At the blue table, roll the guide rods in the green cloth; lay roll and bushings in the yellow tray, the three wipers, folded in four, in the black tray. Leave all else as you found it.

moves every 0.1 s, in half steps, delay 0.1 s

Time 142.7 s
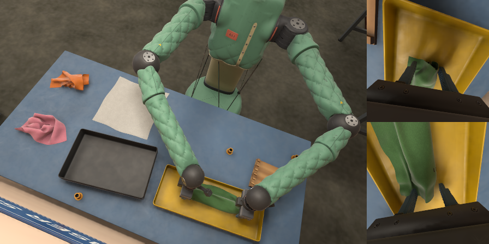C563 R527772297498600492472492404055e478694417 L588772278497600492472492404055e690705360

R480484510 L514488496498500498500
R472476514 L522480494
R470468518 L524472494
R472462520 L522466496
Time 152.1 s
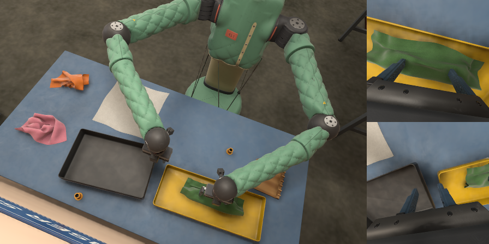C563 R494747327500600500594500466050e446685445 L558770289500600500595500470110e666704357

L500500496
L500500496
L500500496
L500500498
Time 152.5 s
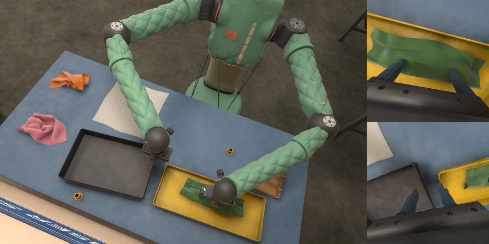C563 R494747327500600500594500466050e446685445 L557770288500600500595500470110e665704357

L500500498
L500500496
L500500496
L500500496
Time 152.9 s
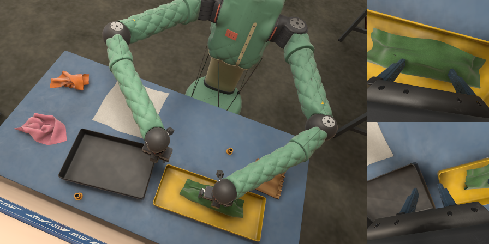C563 R494747327500600500594500466050e446685445 L557770287500600500595500470110e664704356

L500500496
L500500496
L498500496
L498500496
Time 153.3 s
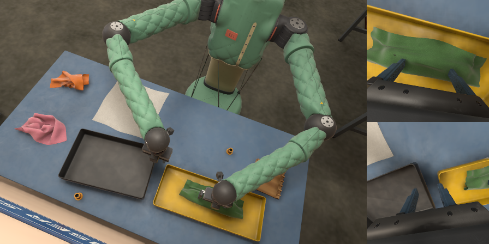C563 R494747327500600500594500466050e446685445 L557770286500600500595500470110e663705356

L500500496
L500502496
L500500496
L500500498
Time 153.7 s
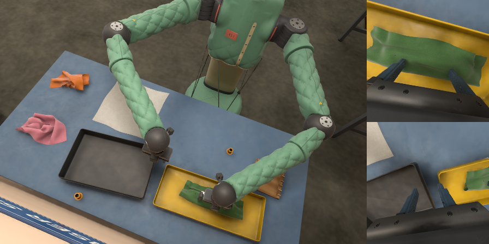C563 R494747327500600500594500466050e446685445 L556770284500600500595500470110e662705356

L500500498
L500500496
L500502496
L500500496
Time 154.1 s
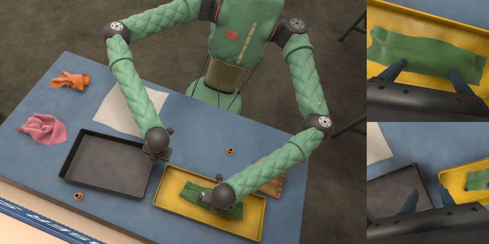C563 R494747327500600500594500466050e446685445 L556770283500600500595500470110e661705356

L500500496
hold
hold
hold
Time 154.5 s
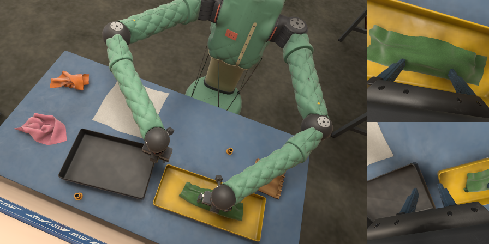C563 R494747327500600500594500466050e446685445 L555770282500600500595500470110e660705356

hold
L500500500
L500500498
L500500496
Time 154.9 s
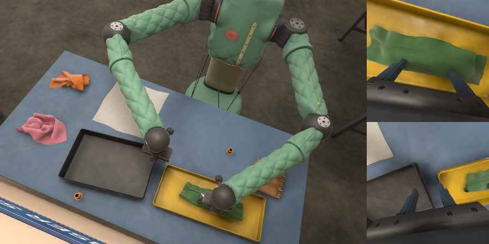C563 R494747327500600500594500466050e446685445 L555770282500600500595500470110e659705356

L500500496
L498500496
L498500496
L498500496
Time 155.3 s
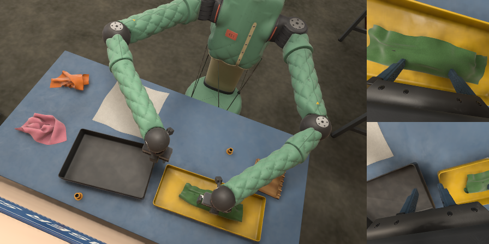C563 R494747327500600500594500466050e446685445 L555770281500600500595500470110e658705356

L500500496
L500500496
L500500496
L500500496
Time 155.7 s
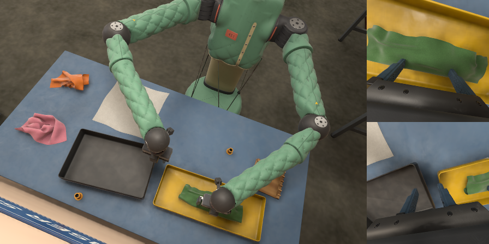C563 R494747327500600500594500466050e446685445 L555770280500600500595500470110e657705356

L500500496
L500500496
L500500496
L498500496
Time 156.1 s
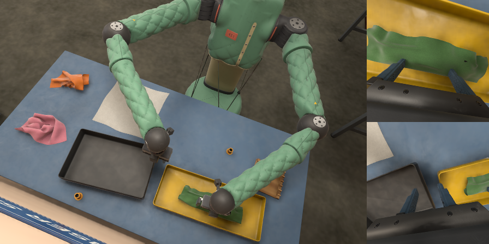C563 R494747327500600500594500466050e446685445 L554770278500600500595500470110e655705356

L498500496
L500500494500500500500
L500500496
L498500496
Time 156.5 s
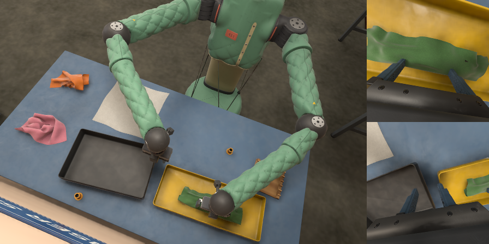C563 R494747327500600500594500466050e446685445 L554770277500600500595500470110e654706357

L498500496
L500500496
L500500494
L500500494
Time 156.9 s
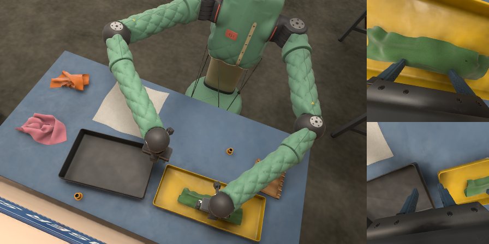C563 R494747327500600500594500466050e446685445 L553770276500600500595500470110e652706357

L500500496
L500500496
L500498496
L500500496
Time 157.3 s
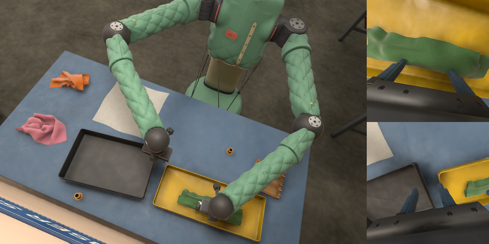C563 R494747327500600500594500466050e446685445 L553770274500600500595500470110e651706357

L500500496
L500498496
hold
hold
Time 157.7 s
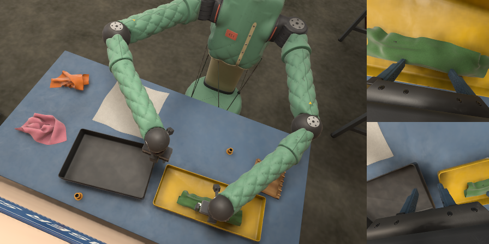C563 R494747327500600500594500466050e446685445 L552769273500600500595500470110e649706357

hold
L502496502
L502490504
L504482504500502498500
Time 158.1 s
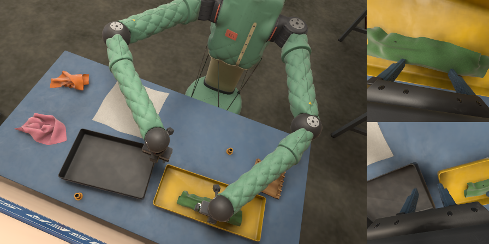C563 R494747327500600500594500466050e446685445 L552769273500600500595500470110e649706357

L504474506
L506476516
L510484524
L512494526
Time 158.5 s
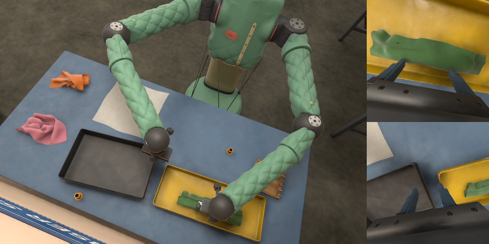C563 R494747327500600500594500466050e446685445 L553766274501600500595499469110e651704357

L512498524
L508506520
L506510516
L504512510
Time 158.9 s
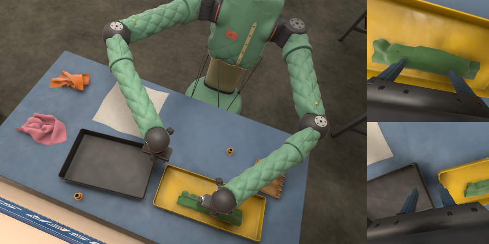C563 R494747327500600500594500466050e446685445 L555766279501600500595499469110e656705356

L502510504
L500506502
L502502502
hold
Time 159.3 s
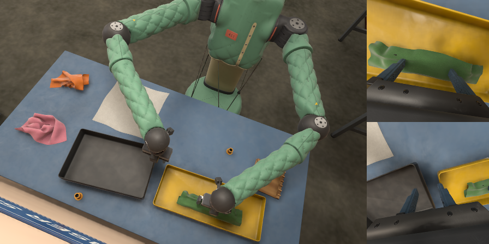C563 R494747327500600500594500466050e446685445 L555769280501600500595499469110e657706356

L502498502
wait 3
L502498502
L502500502
hold
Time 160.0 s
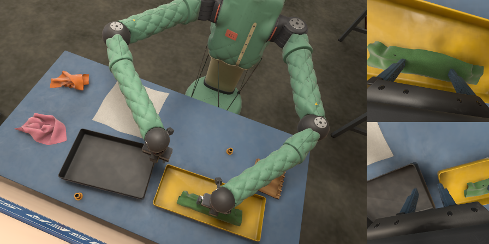C563 R494747327500600500594500466050e446685445 L555769280501600500595499469110e657706356

L502500502
hold
L502500502
L500500500
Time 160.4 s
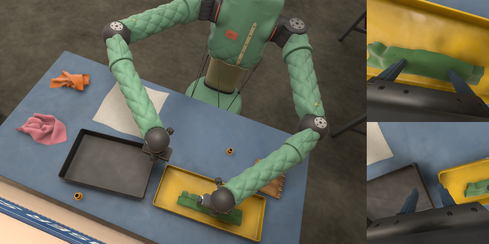C563 R494747327500600500594500466050e446685445 L555770280500600500595500469110e657707356

L500500496
L500500496
L500500496
L500500496
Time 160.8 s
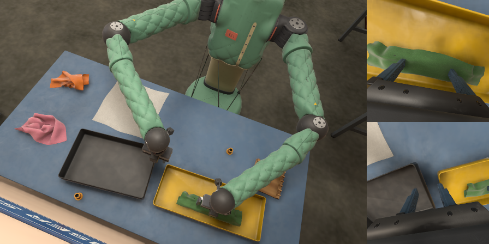C563 R494747327500600500594500466050e446685445 L554770279500600500595500469110e656707356

L500500496
L500500498
L500500498
L500500496
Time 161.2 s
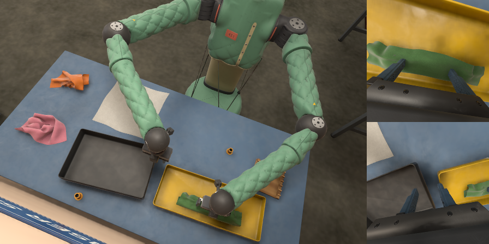C563 R494747327500600500594500466050e446685445 L554770278500600500595500469110e655707357

L498500496
L498500496
L500500498
L500500498
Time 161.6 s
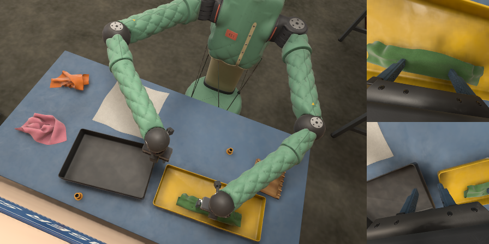C563 R494747327500600500594500466050e446685445 L554770277500600500595500469110e653707357

L500500496
L500500496
L500500496
L500500496
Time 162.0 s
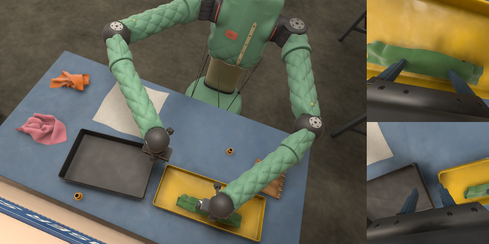C563 R494747327500600500594500466050e446685445 L553769275500600500595500469110e652707357

L500500496
L500500496
L500500496
L498500498
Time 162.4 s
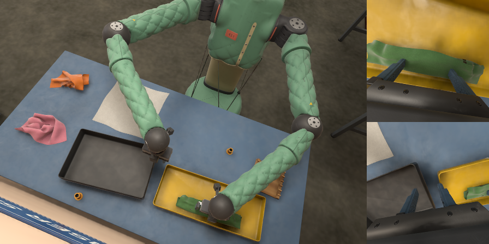C563 R494747327500600500594500466050e446685445 L553769274500600500595500469110e651707357

L500500498
hold
hold
hold
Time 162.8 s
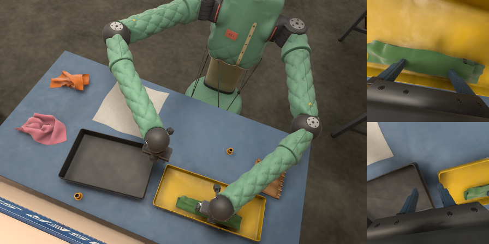C563 R494747327500600500594500466050e446685445 L553769273500600500595500469110e650707357

hold
L500494502
L500484504
L500468504
L504454506498498500500
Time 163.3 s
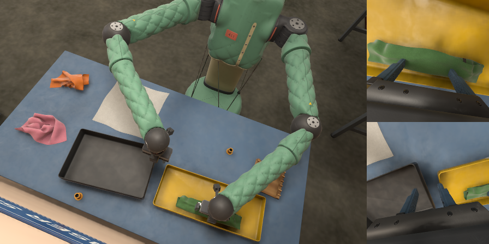C563 R494747326500600500594500466050e446685445 L553768274501600500595500469110e649707357

L506448512
L510452518
L514462526
L518470534e514490500
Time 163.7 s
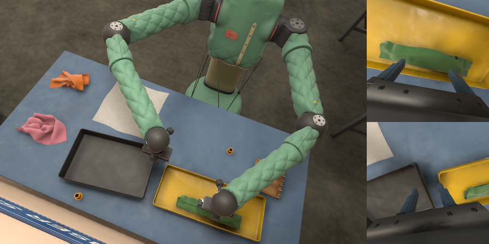C563 R494747327500600500594500466050e446685445 L554758276501600499595499470110e653703357

L519476540
L523478542
L521478542
L521478542
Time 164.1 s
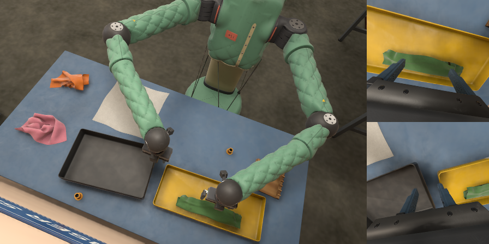C563 R494747327500600500594500466050e446686445 L558754284501600499595499470110e662699357

L518484536
L514488528
L508490520
L506492512
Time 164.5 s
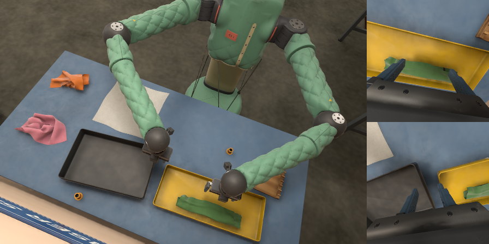C563 R494747327500600500594500466050e446686445 L561751291501600499595499470110e670699357

L504496508
hold
hold
L500496502
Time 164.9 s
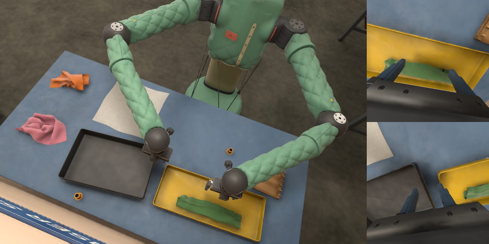C563 R494747327500600500594500466050e446686445 L561751292501600499595499470110e671698357

hold
hold
R490498498498502502500 L504498510500500500460
R474500492496504502500 L510500522500500500460
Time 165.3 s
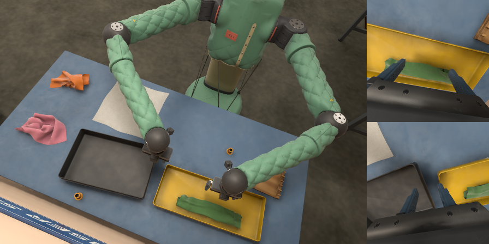C563 R494747326500600500594500466050e446686445 L561750292501600500595499470110e671698357

R448504483492506504500 L518504538500500500460
R426508475488508508500 L521506552500500500460
R416508471486510508500 L525506560500502500474
R414506469486512508500 L525506562e532508504
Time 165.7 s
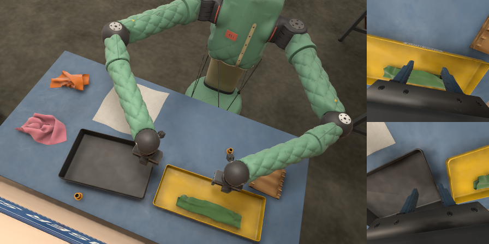C563 R481749322496600493592501461050e444687447 L565752301501600499595499469070e677700358

R414506469486512508500 L525506562
R414508471486510510500e506516488 L525506560
R412508471486510510500e508512486 L525508562
R414508471486510508500 L527508562502502502500
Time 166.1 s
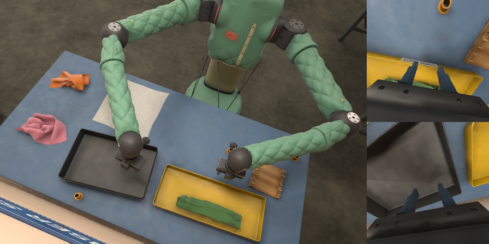C563 R463751314490598484589502454050e443689448 L570754314501600499595499469050e687700359

R416508471486510508500 L525508560
R416506471486510510500 L525506558
R414508469486512510500 L525508562
R414508469486512508500 L525508562
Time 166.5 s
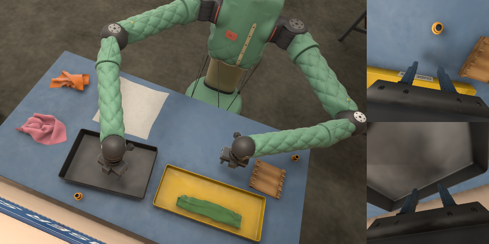C563 R444754308483595476585502447050e442691448 L575756327500600499595500468050e696702362

R414506469486510508500 L525508562502502500500e522508506
R418506473486510510500 L525506558
R426506475488510508500 L523504554
R436504479490508508500 L519506546
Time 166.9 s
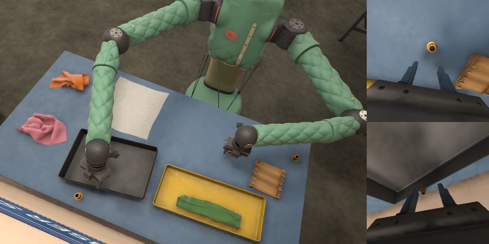C563 R426756301475592469580501440050e444694446 L580758340500600500594500467050e704702364

R450502481490506506500 L516504538
R462502488492506504500 L512502528
R474500494494504504500 L508500520500502500500
R486498498 L506498514
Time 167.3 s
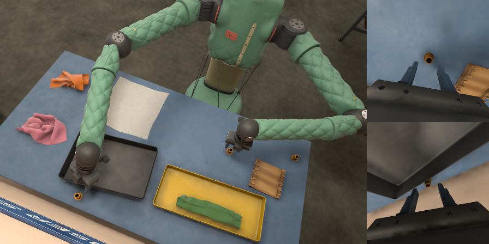C563 R416757297471589465577500436050e446697443 L583760347500600500594500467050e708704365

R494496500
hold
hold
hold
R500500502 L500502502
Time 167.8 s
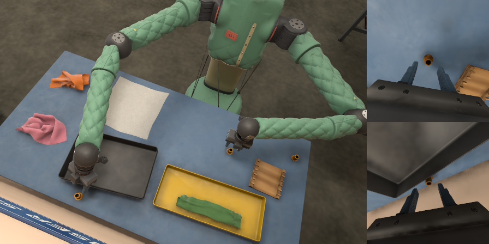C563 R414757296470588464577500436050e446697443 L583760348500600500594500466050e709704366

R498506498 L500506502
R494516494 L502512502
R492522490 L502518502
R492524488 L502524502
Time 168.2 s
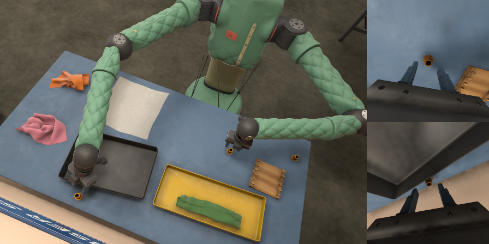C563 R413759295470588464577500436050e447699441 L583761348500600500594500466050e709705366

R492524490 L502524502e488512496
R490524490 L502522500
R490522490 L502520502
R492526490 L502522502
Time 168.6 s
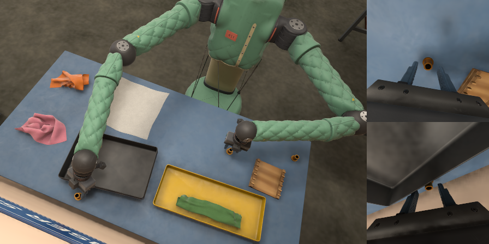C563 R411765292470588464577500436050e451703437 L583767348500600500594500466050e709707366

R492534492 L500520500
R492536492 L498516500500500498500
R494514496 L500512502
R500502502 L502504504
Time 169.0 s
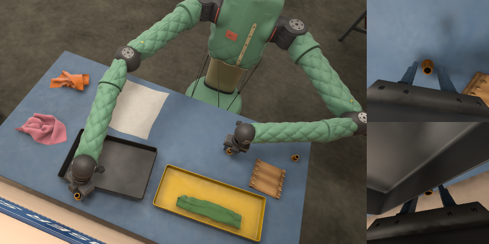C563 R409771289470589464577501436050e456708432 L584772347500600500594500466050e709709366

R502496506 L502500504
hold
L500498502
R502498502
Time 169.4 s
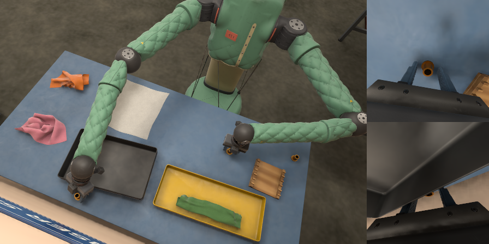C563 R408772289470588464577500436050e456708432 L584773348500600500594500466050e709709366

hold
hold
hold
hold
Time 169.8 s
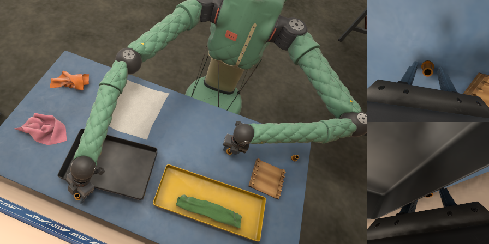C563 R409773289470588464577500436050e457708432 L584773348500600500594500466050e709710366

hold
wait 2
R500494506500500500494 L500498502500500500494
hold
hold
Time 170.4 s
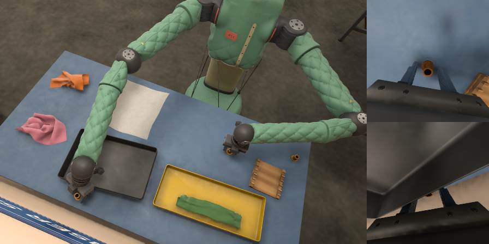C563 R408772289470588464577500436050e457708432 L584773348500600500594500466050e709710365

R504496504500500500494 L500496502500500500494
hold
R502496504500500500494 L500498502500500500494
L502498502
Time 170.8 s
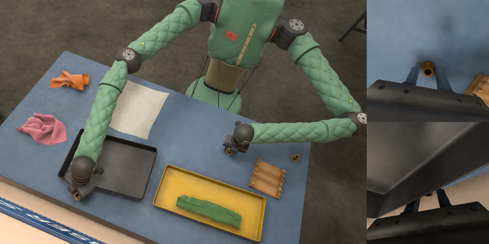C563 R408772289470588464577500436038e457708432 L584773348500600500594500466038e708710365

R502494506500500500494 L502496502500500500494
R504494506 L500496502
R502494504498500500494 L500496502500500500494
R502496504 L500498502
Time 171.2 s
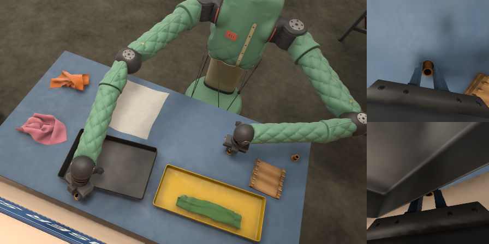C563 R408772289470589464577500436026e457708432 L584773348500600500594500466026e709710365

R502496506500500500494 L500498502500500500494
hold
hold
hold
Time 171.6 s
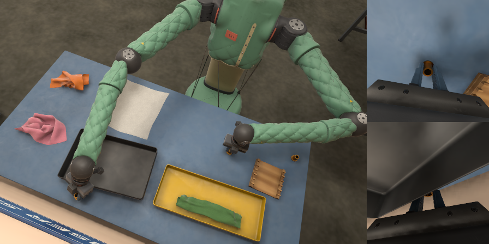C563 R408772289470588464577500436021e457708432 L584773348500600500594500466022e708710365

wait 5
R504498504
hold
L500500502
hold
hold
R504486506 L500492502
R508472510 L500482502
R514444516 L500464500
